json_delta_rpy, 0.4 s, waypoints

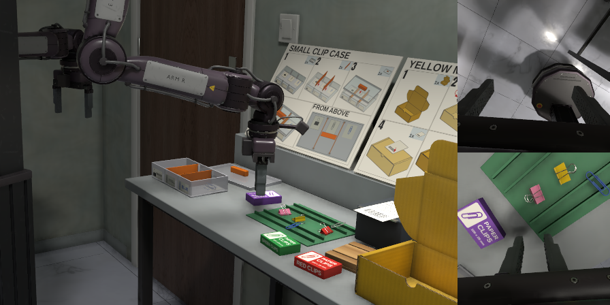R 288 -428 862, 0 0 -100, -85 -53 0, 28. L 432 279 932, 0 0 -100, 0 -100 0, 110. Base. Camera -912 -1031 1274, 84 48 -24, 50 -86 4

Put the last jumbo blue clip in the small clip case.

{"right": {"position": {"x": -41.6, "y": -88.9, "z": -12.7}, "rotation": {"roll": -0.1, "pitch": 0.1, "yaw": 25.7}}, "left": {"position": {"x": -0.1, "y": -0.2, "z": 0.1}}, "base": {"forward": -0.1, "left": -0.1, "turn_left": 0.0}}
